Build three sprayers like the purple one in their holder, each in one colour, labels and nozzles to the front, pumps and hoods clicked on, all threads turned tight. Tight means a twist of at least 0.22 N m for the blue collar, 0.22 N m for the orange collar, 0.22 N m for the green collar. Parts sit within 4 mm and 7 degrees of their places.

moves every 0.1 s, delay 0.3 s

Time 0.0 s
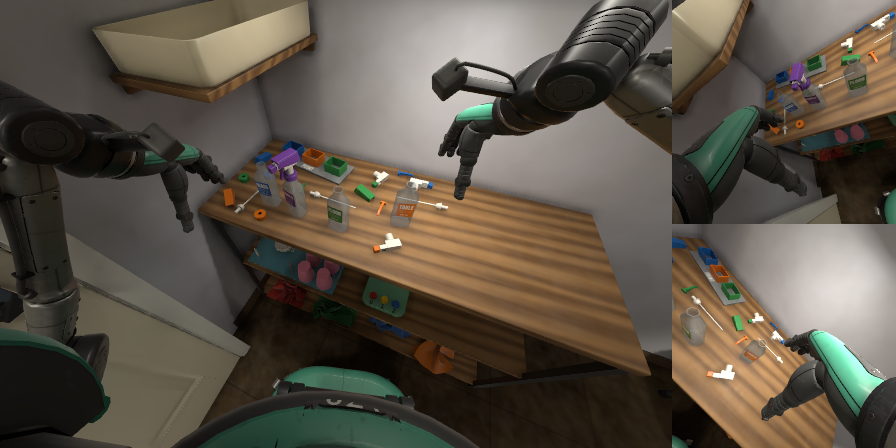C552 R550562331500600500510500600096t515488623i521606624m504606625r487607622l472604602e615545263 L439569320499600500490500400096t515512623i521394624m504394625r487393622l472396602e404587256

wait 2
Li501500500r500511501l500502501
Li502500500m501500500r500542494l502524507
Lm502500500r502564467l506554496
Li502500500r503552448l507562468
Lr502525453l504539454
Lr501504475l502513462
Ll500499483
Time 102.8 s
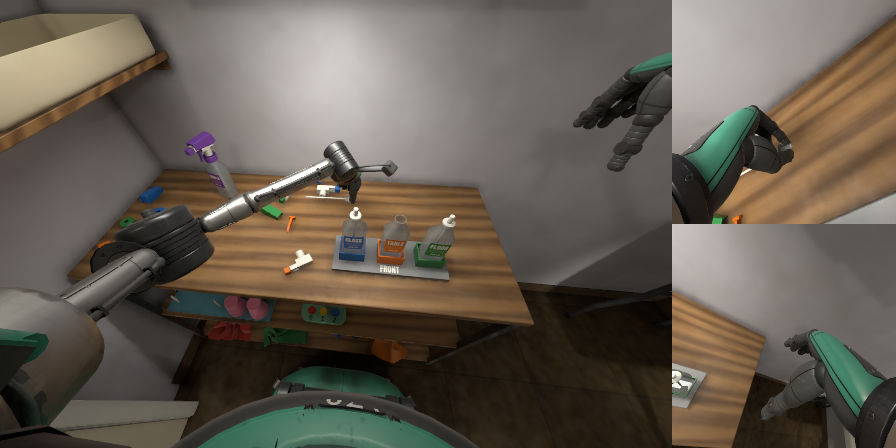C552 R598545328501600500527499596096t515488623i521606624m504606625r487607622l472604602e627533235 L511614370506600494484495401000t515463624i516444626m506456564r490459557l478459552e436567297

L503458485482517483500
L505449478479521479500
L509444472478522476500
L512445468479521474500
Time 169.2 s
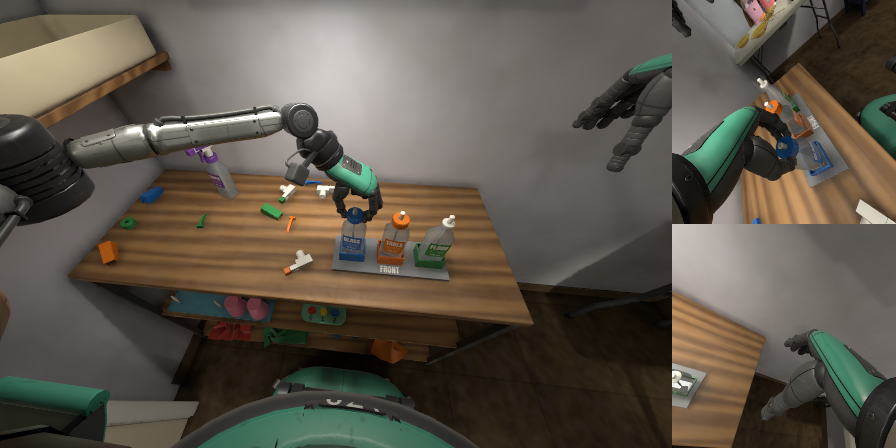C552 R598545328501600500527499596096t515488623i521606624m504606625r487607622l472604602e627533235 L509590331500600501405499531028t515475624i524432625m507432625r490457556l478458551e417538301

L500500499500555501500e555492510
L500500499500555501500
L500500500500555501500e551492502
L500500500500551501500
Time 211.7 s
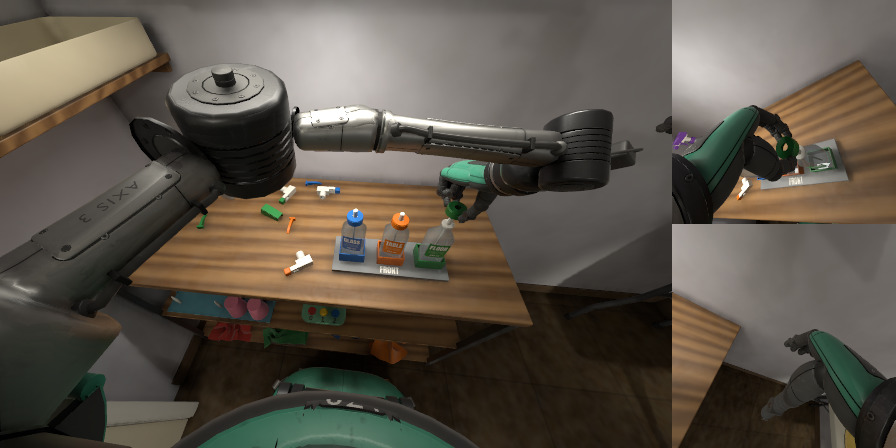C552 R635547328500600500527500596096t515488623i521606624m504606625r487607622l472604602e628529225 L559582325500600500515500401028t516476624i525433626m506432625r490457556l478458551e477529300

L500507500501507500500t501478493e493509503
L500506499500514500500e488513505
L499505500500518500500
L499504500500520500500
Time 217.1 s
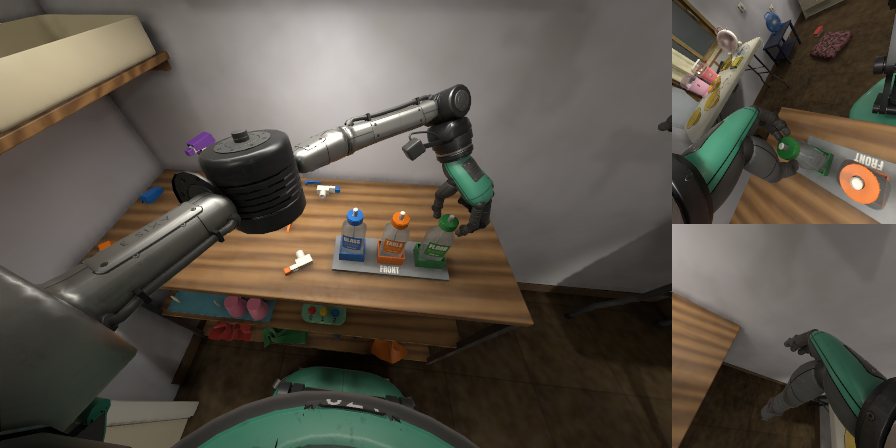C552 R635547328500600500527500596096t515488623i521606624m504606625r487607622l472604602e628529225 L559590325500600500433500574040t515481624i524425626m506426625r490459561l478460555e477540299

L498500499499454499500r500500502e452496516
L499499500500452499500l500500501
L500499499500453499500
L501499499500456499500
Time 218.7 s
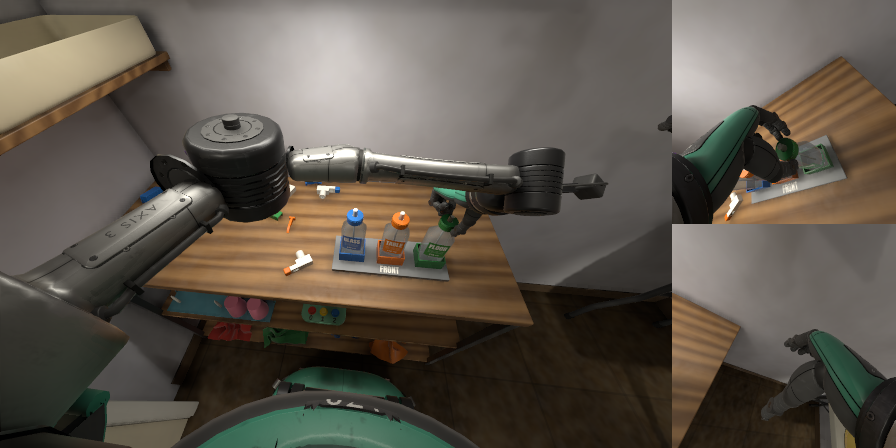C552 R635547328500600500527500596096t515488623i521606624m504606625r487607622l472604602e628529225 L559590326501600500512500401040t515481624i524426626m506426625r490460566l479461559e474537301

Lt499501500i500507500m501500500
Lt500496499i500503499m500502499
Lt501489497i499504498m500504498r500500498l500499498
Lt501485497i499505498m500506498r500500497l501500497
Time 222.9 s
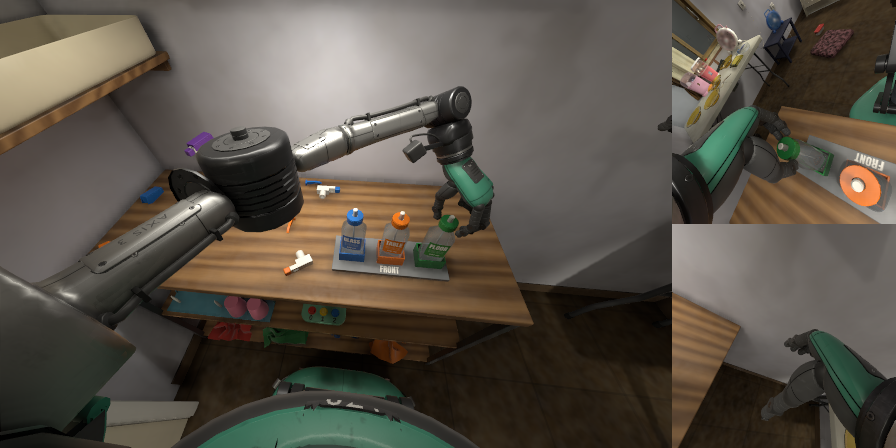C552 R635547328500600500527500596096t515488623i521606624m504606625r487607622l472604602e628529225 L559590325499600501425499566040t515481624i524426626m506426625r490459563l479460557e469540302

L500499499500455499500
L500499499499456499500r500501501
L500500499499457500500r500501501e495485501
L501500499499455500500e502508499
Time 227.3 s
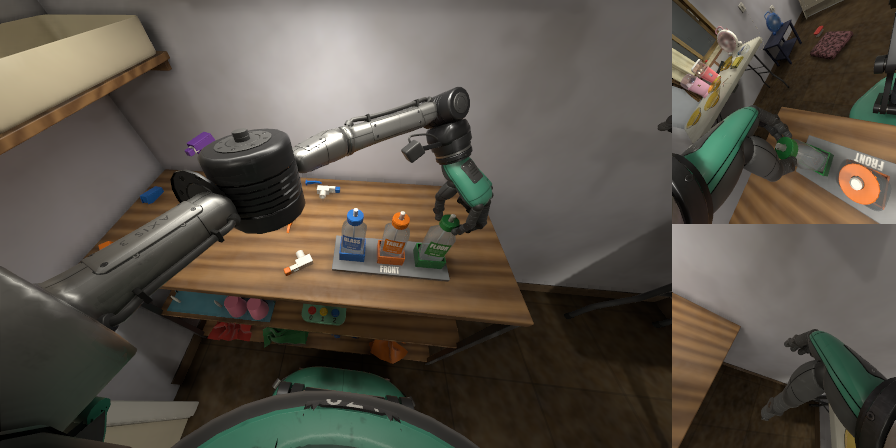C552 R635547328500600500527500596096t515488623i521606624m504606625r487607622l472604602e628529225 L559590325500600500433500574028t515476624i524433626m506431625r490457556l478458551e477540299

Lt500501500i500499500m500499500
Lt500502500i500498500m500498500
Lt500502500i500498500m500497500
Lt500504500i500496500m500496500
Lt500503500i500495500m500498500r500501502l500501501
Lt500501500i500495500l500500502
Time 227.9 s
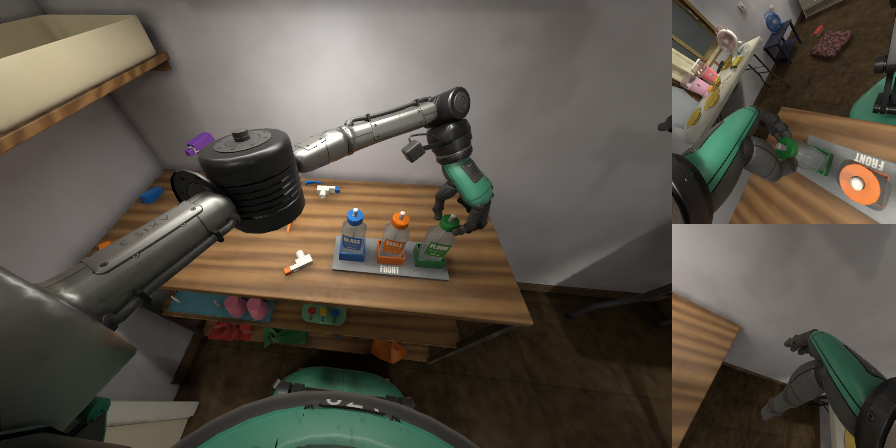C552 R635547328500600500527500596096t515488623i521606624m504606625r487607622l472604602e628529225 L559590325500600500433500574033t515478624i524431626m507429626r490457556l478458551e477540299

Li500497499r500502506l500501503
L500500500500495500500i499499499r500501504l500501503
L500500500501479500500l501502506e469500514
L499500500501464500500r500500502
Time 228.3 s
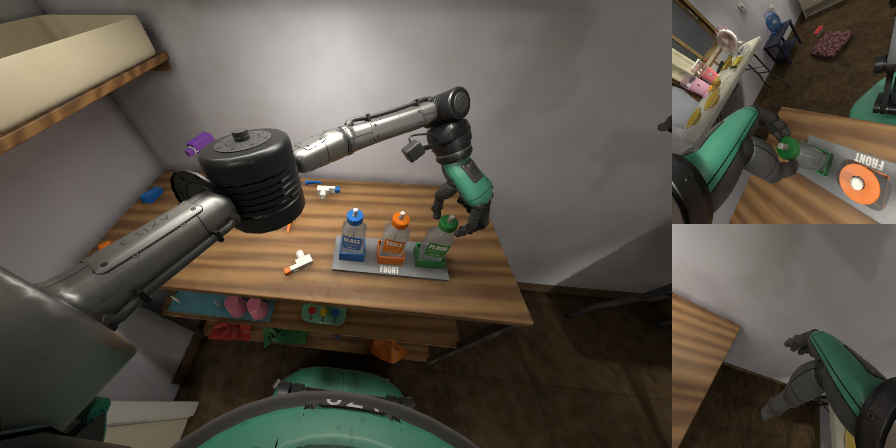C552 R635547328500600500527500596096t515488623i521606624m504606625r487607622l472604602e628529225 L559590325500600500433500574040t515481624i524426626m507426626r490458558l478459552e477540299

L498500499500456500500m500499500r500500502
L499499499500453499500r500500502e457486511
L500499499500453499500r500500502l500500501
L500499499500455499500r500500502
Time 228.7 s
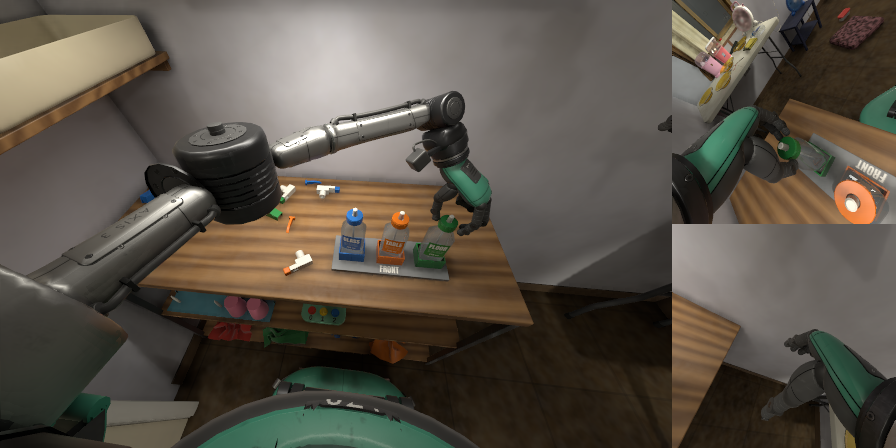C552 R635547328500600500527500596096t515488623i521606624m504606625r487607622l472604602e628529225 L559590325499600501412499547040t515481624i523425625m507426626r490459562l479461558e462539305

L500500499499458499500
L500500499499457500500r500500502e497494500
L500500499499453500500r500501501e505515499
L501499500500449500500r500501501
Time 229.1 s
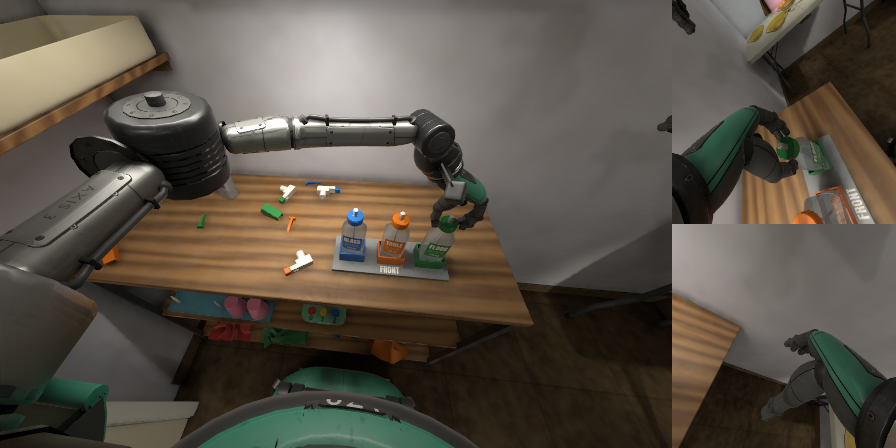C552 R635547328500600500527500596096t515488623i521606624m504606625r487607622l472604602e628529225 L559591325499600501401500485040t515481624i523425625m507425626r490459564l478461559e453529307

L501499501501446500500e527509495
L502499501501444500500e537514492
L501500500500443500500
L500500500500443501500
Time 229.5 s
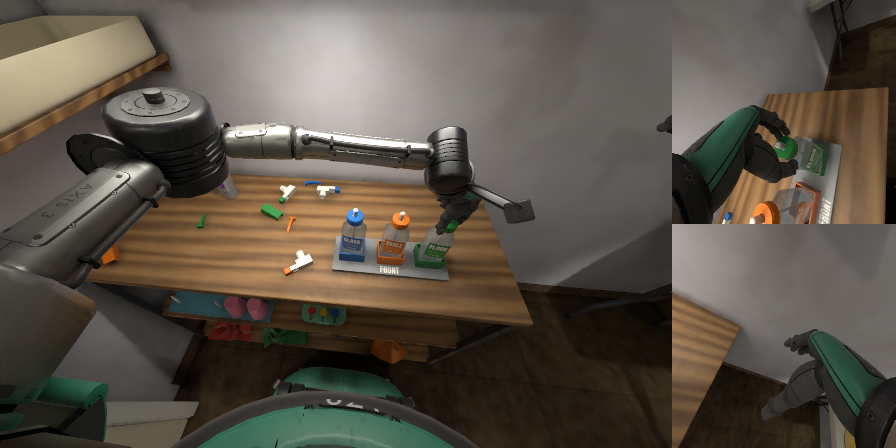C552 R635547328500600500527500596096t515488623i521606624m504606625r487607622l472604602e629529225 L559591325500600500425500434040t515481624i523425625m507425626r490460566l478461559e455533307

L500499500500442501500
L499500498500451501500t500496500i500504500m500505500e546500477
L499500497500471502500t500495500m500506500
Li500504500m500506500
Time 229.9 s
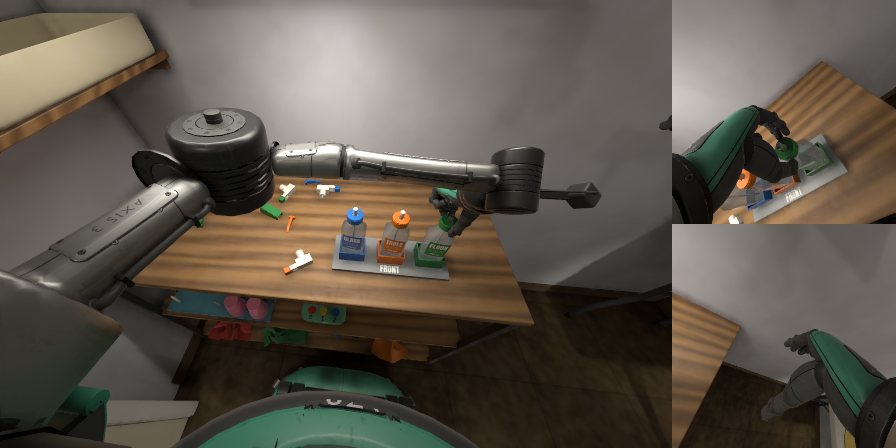C552 R635546327500600500527500596096t515488623i521606624m504606625r487607622l472604602e628529225 L559590325501600500504500400040t515481624i523425625m507425626r490460566l479461559e476538300

Lt500496500i500504500m500506499
Lt500501500i500504500m500501499
Li500504500
Li500504500
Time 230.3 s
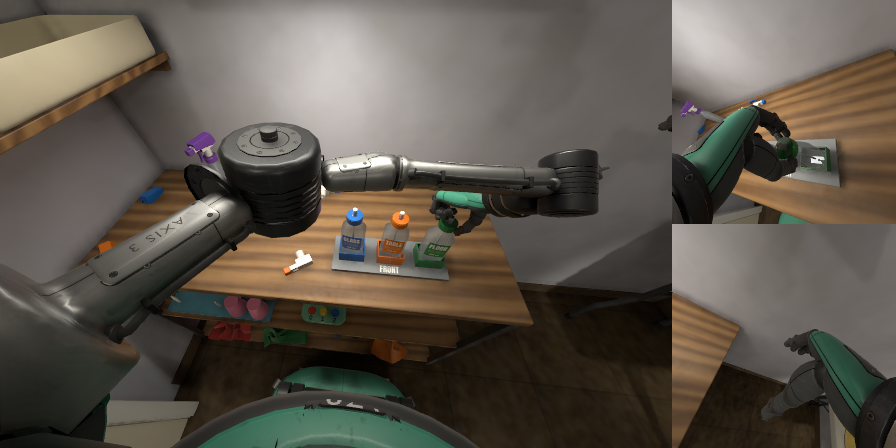C552 R635547328500600500527500596096t515488623i521606624m504606625r487607622l472604602e628529225 L559590325499600501538501408033t515477624i523429625m507430626r490460566l479461559e484537296

Lt500498500i501500500
Lt500491498i500502499m500504499r500500499l500500499
Lt501487498i499504499m499506499r500500497l501500497
L499500500500508499500
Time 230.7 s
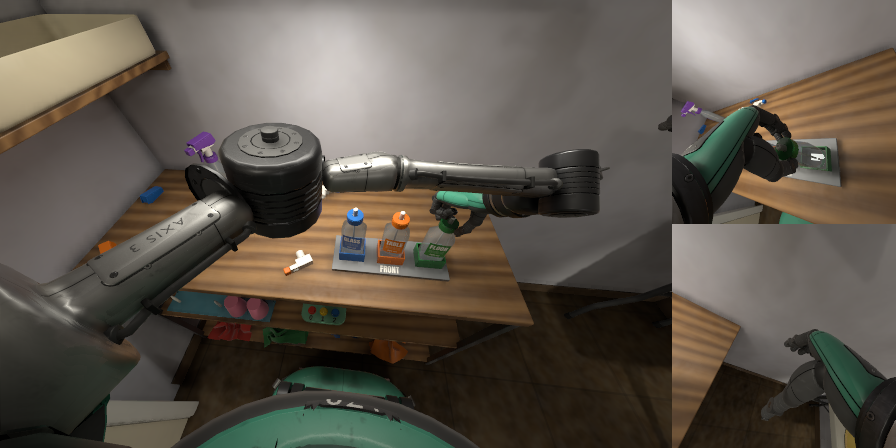C552 R635547328500600500527500596096t515488623i521606624m504606625r487607622l472604602e628529225 L559590325499600500538501408032t515479624i523433625m507430625r490460566l479461559e484537296

L500500500500528499500i499506499m500506498r500500497
L499500500499547500500t500489498m500507498r500500497l501500498
R499499500 L499500500499556500500t499488497i500507498l500500498e451505520
L499500500500557500500t499486497i499508498m500507498r500500497l500500498
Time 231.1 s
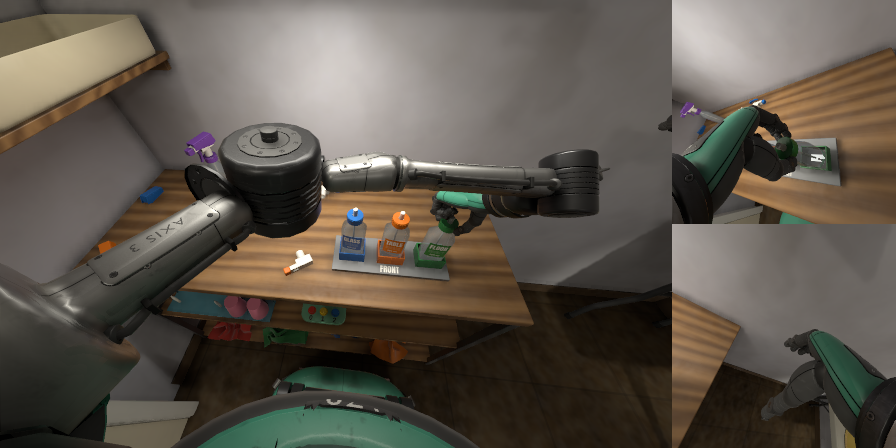C552 R635547328500600500527500596096t515488623i521606624m504606625r487607622l472604602e628529225 L559590325500600501531501405029t516476624i523432625m506431625r490460563l479461557e479537299

L500500499500556499500t499485496m500508497r500500497l500500498
L500500499500555499500l500499498e462501509
L500500500499553499500r500499497l500499498
L499500500499551500500
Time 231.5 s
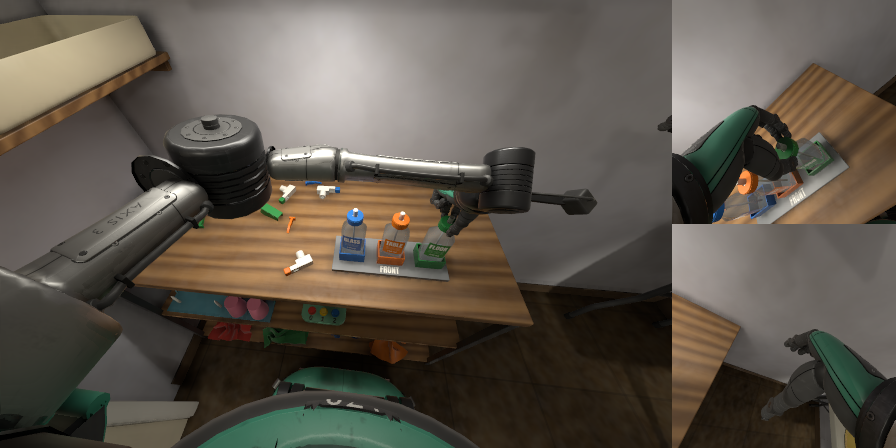C552 R635547328500600500526500596096t515488623i521606624m504606625r487607622l472604602e629529225 L559591325499600501456500410029t516476624i524433625m506431625r490460560l479461555e461539305

L500500500500549499500
L500500500500548499500r499499499l500499499
L500500501499547499500
L500499501499548500500
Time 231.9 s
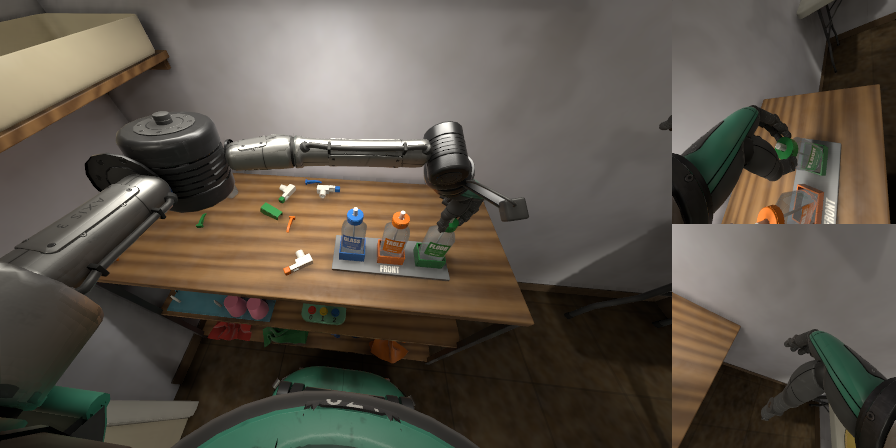C552 R635546328500600500527500596096t515488623i521606624m504606625r487607622l472604602e628529225 L559590325499600500411499455029t516476624i523433625m506431625r490459557l479460552e453539306

L500500501500549499500r500498499l500499499e535498493
L500500500500548499500e543485491
L500499501501545500500
L500499500500531500500
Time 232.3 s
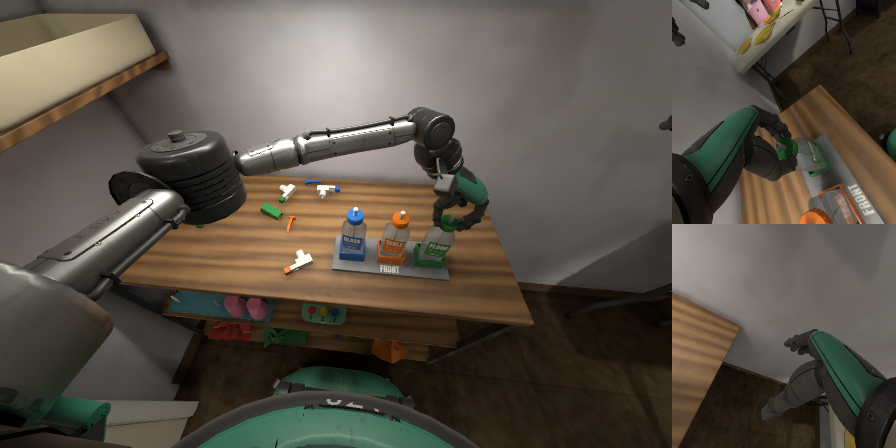C552 R635546328500600500527500596096t515488623i521606624m504606625r487607622l472604602e629529225 L559590325499600500404499529029t516476624i523433625m506432625r490459557l478459552e461544304

L500499499500515500500
hold
hold
hold
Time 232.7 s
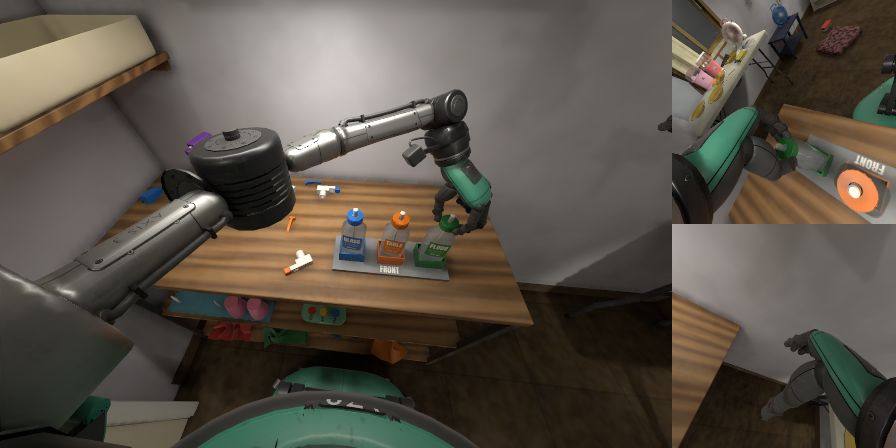C552 R635547328500600500527500596096t515488623i521606624m504606625r487607622l472604602e628529225 L559591325500600500432501573029t516476624i523433625m506432625r490457556l478458551e476540300

hold
Lt499491498i500505499m500504499
Lt500498500i500501500m500501500
L500500500t500501500i500499500m500499500
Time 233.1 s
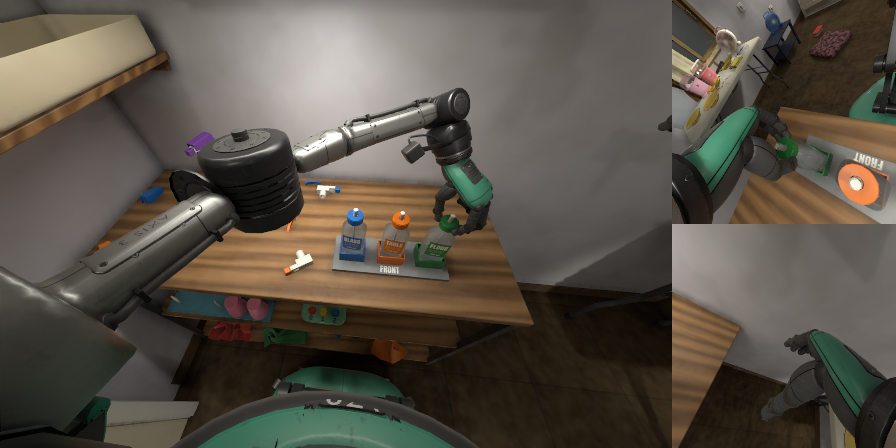C552 R635547328500600500527500596096t515488623i521606624m504606625r487607622l472604602e629529225 L559591325500600500433500574029t516476624i523433625m506432625r490457556l478458551e477540299

Lt500501500i500498500m500499500
L500500500t500502500i500498500m500498500
Lt500502500i500497500m500497500
Lt500503500i500497500m500496500
Li500496500r500501501l500501501
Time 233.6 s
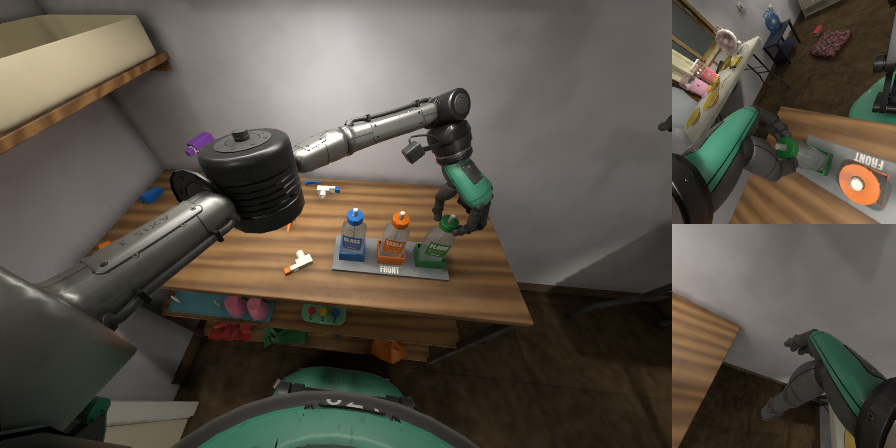C552 R635547328500600500527500596096t515488623i521606624m504606625r487607622l472604602e628529225 L559591325500600500433500574032t516478624i524431625m506430625r490457556l478458551e477540299

Lr500502504l500502503
Lt499500500l501503505
L500500500500493500500r500501507l501501503
L500500501500477500500r500501505l501502503e466501513
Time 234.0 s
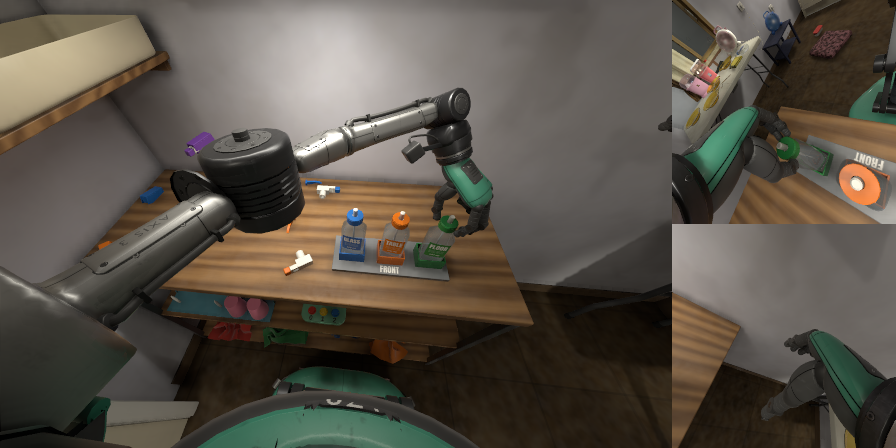C552 R635547328500600500527500596096t515488623i521606624m504606625r487607622l472604602e628529225 L559591325500600500433500574039t516481624i524427625m506426625r490458556l478458551e477540299

L499500501500462500500r500501504l501501503
L498499500500455499500r500500502
L499498499500453499500r500500502
L500499499500454499500l500500501e471476508
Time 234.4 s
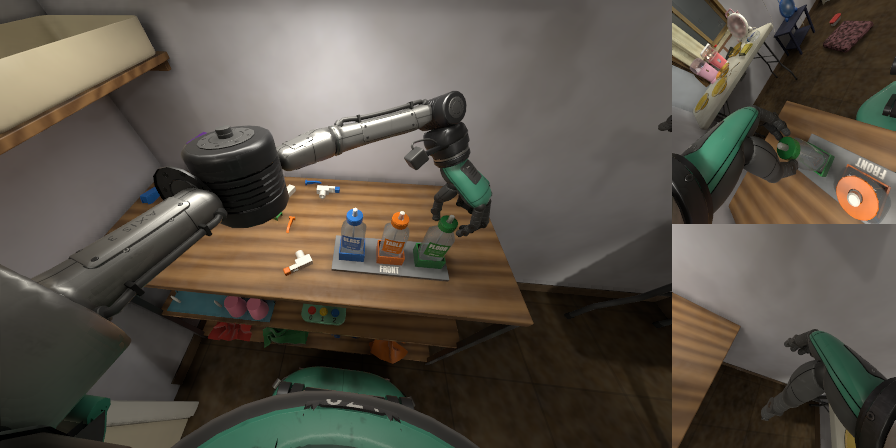C552 R635547328500600500527500596096t515488623i521606624m504606625r487607622l472604602e628529225 L559591325499600501415499552040t515481624i524426625m506426625r490460564l479461556e466540303

L501499499500456499500l500500501
L500500499499458500500e493478502
L500500499499456500500l500499501e499500500
L500500499500453500500e506517499
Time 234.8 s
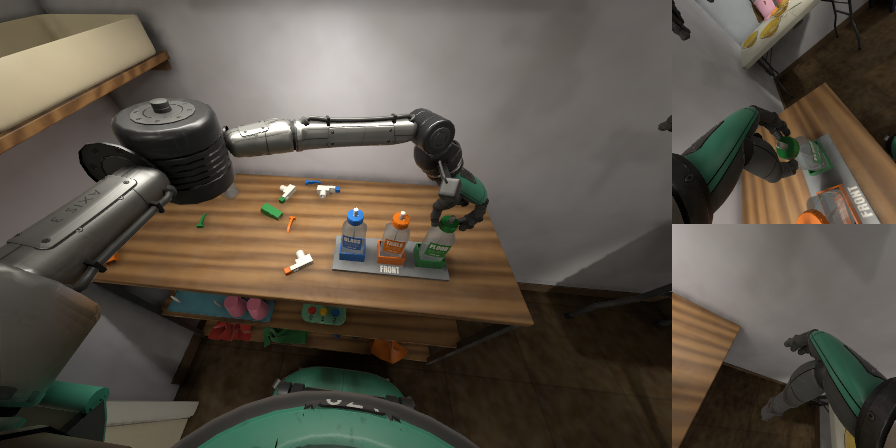C552 R635547328500600500527500596096t515488623i521606624m504606625r487607622l472604602e628529225 L559591325500600501400500491040t515480624i524426625m506426625r490460566l479462558e454532307

L501499500501449500500
L501499500501446500500e528510494
L501499500501444500500e538514490
L501500500500443500500
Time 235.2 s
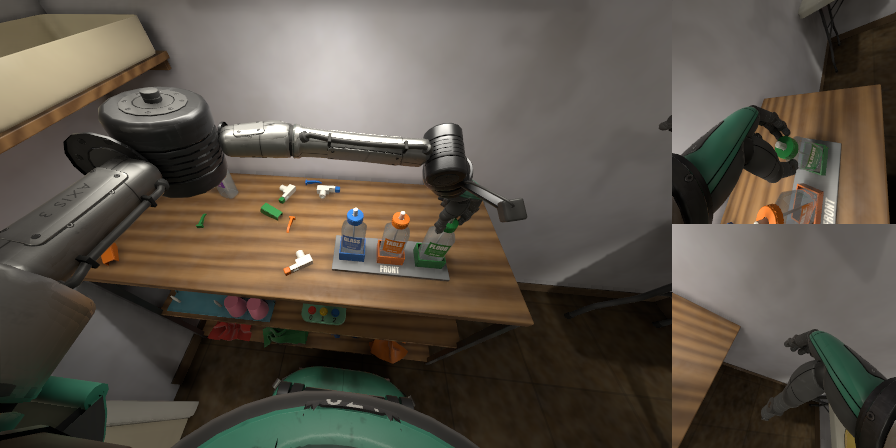C552 R635546328500600500527500596096t515488623i521606624m504606625r487607622l472604602e629529225 L559590325500600500426500432040t515480624i524426625m506426625r490460566l479461559e456534306

L500501500500442501500
L500500500500442501500e553502477
L499500499500453501500t500495500i500505500m500505500
L499500498500474501500
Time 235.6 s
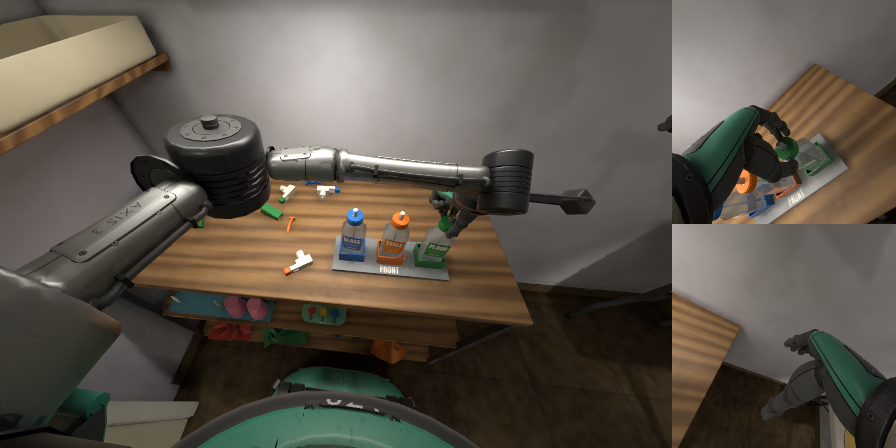C552 R635547328500600500527500596096t515488623i521606624m504606625r487607622l472604602e628529225 L559591326501600500496500400040t515480624i524426625m506426625r490460566l479461559e472539302

Lt500495500i500505500m500505500
Lt500496500i500506500
Lt500501500m500500499
Lt500496499i500502499m500502499
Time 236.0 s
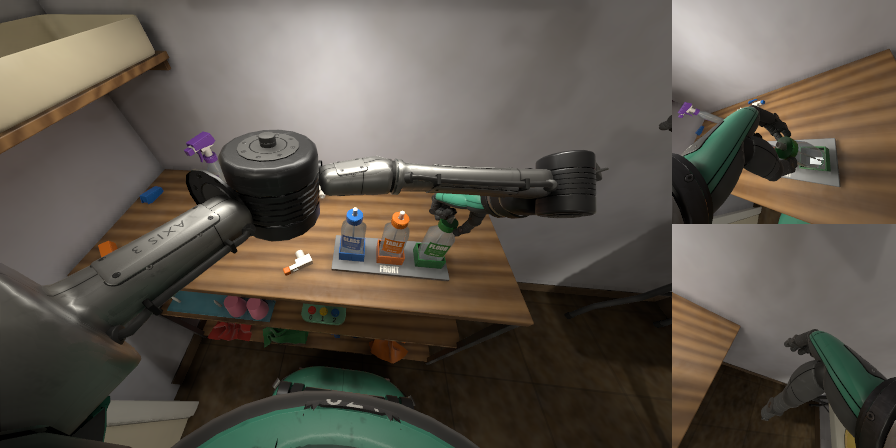C552 R635547328500600500527500596096t515488623i521606624m504606625r487607622l472604602e628529225 L559591325500600501538501408032t515477624i524430626m506429626r490460566l479461559e483539296

Lt501490498i499503499m500505499r500500498l500500499
Lt501486497i499504499m500506499r500500497l501500497
L500500500500509500500t501488498e492495505
L500500500500530500500i499506498m500506498r500500497
